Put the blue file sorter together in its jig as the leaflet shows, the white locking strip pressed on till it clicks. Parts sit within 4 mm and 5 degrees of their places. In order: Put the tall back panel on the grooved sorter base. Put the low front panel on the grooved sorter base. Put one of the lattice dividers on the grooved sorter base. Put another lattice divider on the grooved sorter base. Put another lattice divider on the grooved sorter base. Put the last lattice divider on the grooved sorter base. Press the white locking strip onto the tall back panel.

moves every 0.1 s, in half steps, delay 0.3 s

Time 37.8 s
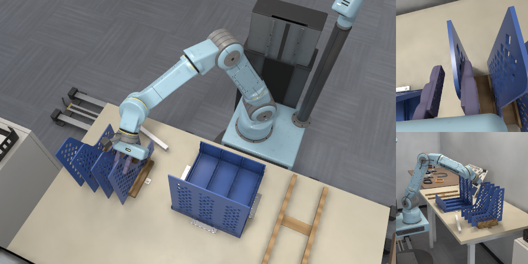C559 R436752363467561428408497539024e520700440

hold
hold
hold
R500498500
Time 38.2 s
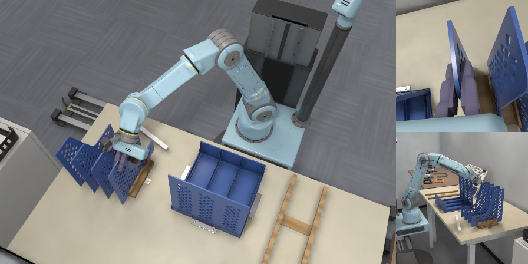C559 R436752363467561428408497539004e520700440

R502488507
R508472518
R518450531
R531436537
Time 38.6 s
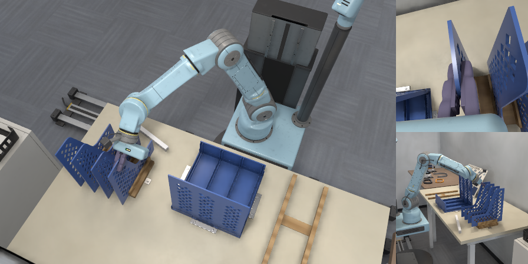C559 R436752363467561428408498540003e520700440

R553434534
R576442524
R591450514
R598454509
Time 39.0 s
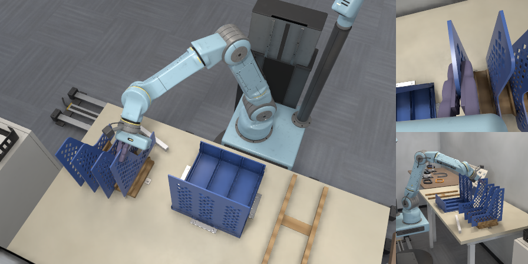C559 R441740370467560427408497540003e531695444

R601454509501500499500
R601452509
R599450505
R599446499
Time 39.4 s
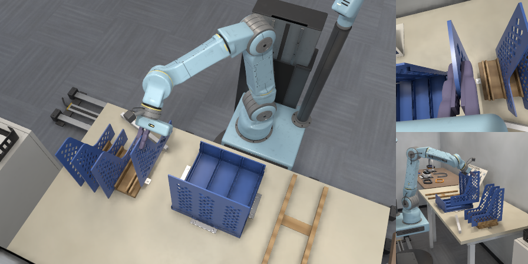C559 R458731372467560427408497539003e546691448

R595442493
R592440487500500497500e570506510
R591440481
R590442474
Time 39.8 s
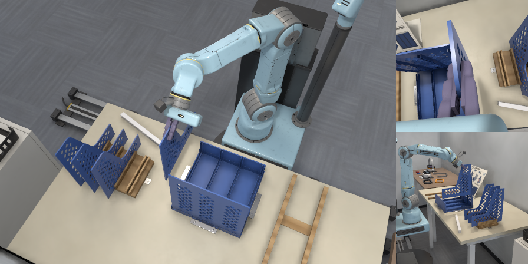C559 R480720374467561428408498540003e566690453

R587446466
R589450457
R590452450
R589456446
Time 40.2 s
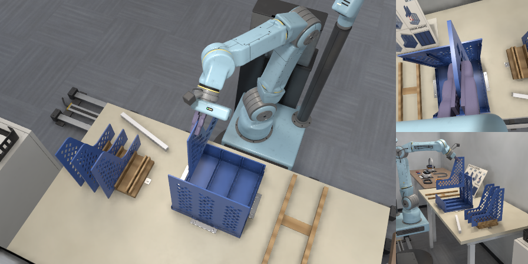C559 R500707370468561428408499540003e579692455

R589458443499500499500
R587458445
R579464445
R567474445e505504469
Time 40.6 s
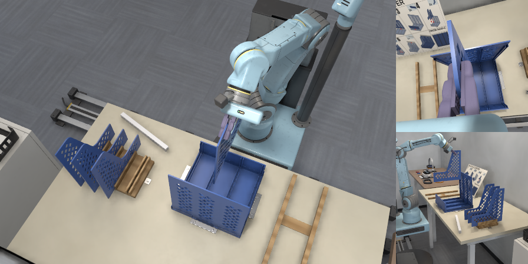C559 R520697360468562428408499540003e586693454

R545486452e502502469
R526496464e503502473
R509500481e504502484
R504502493
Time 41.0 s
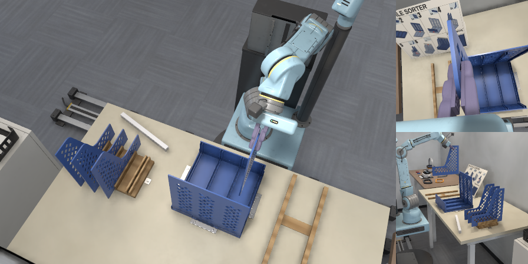C559 R537690347469562428408500540003e588694449

hold
hold
hold
R500502497
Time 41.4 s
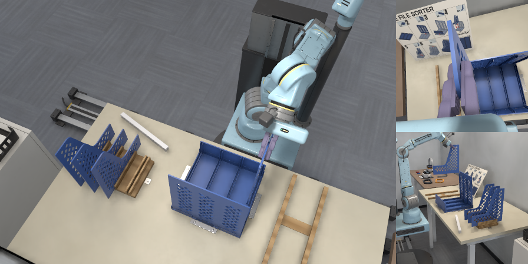C559 R541689342469561427408500539003e588694445

R503506494
R503508494499500499500
R503510497
R501510499
R501512499
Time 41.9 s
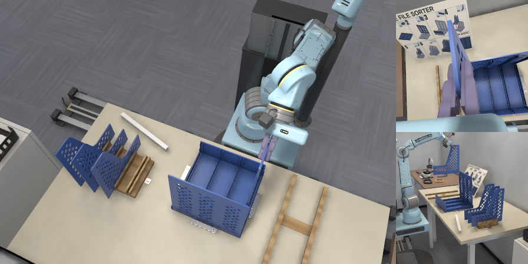C559 R541690341469561427408500539003e589694445

R499512499
R500510500
R500508500
hold
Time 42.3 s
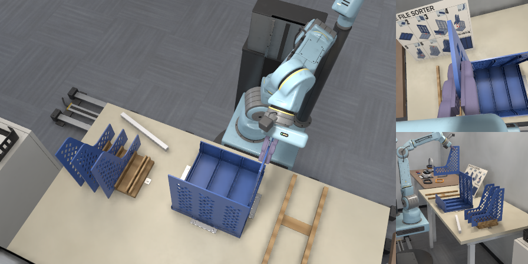C559 R541693341469561427408501539003e589694445

R500502500
hold
hold
R499518499e515506498
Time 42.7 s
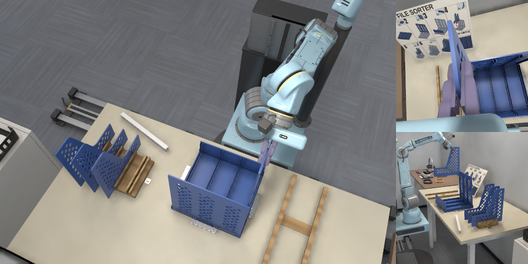C559 R541694341469561427408501539003e590695445

R500540497e530510495
R500568494
R497588494
R496598493
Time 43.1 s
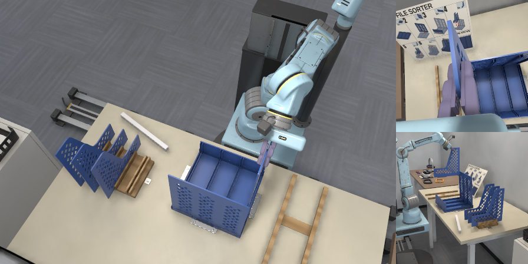C559 R541697341469561427408501539003e591695445

R498598493
R498594493e513506495
R498584496e512506490
R498562496e503502494
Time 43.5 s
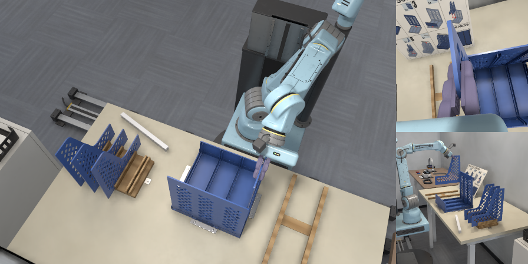C559 R540716339469561427408501540003e596697446

R499538499
R500518500
hold
hold
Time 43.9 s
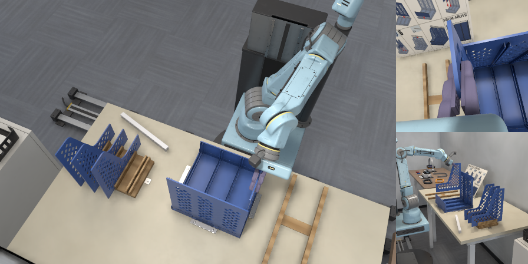C559 R539732338469561427408501540003e597697445

hold
hold
R500502497
R498506496
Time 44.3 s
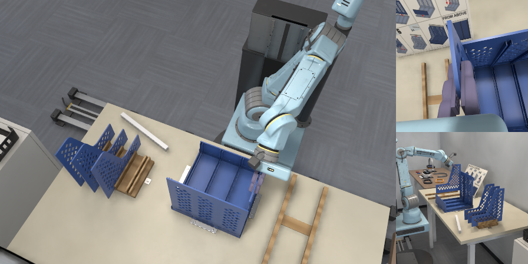C559 R539733338469561427408501540003e597697445

R499512499
R500514500500500500500
R500514500
R500514500
hold
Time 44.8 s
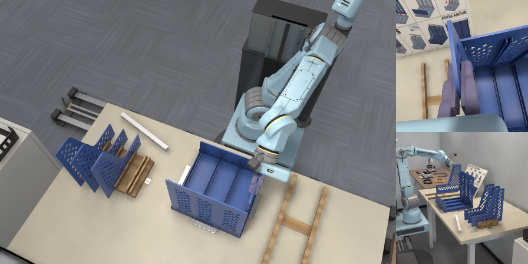C559 R539735337469561427408501540003e597697444

hold
hold
R500512500
R501524501
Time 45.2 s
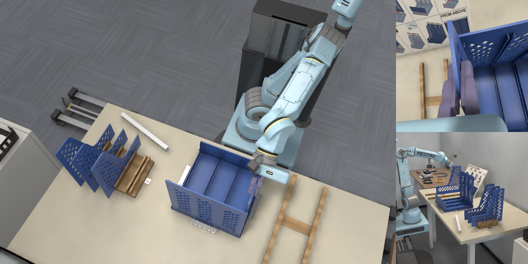C559 R539737337469561427408501540003e596697444

R500538503
R502546504
R501548501501500501500
R501542501
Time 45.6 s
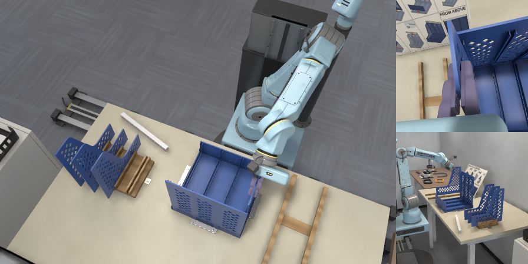C559 R539740337469561427408500540003e596697444

R501538501
R500532503
R501522501
R501516501
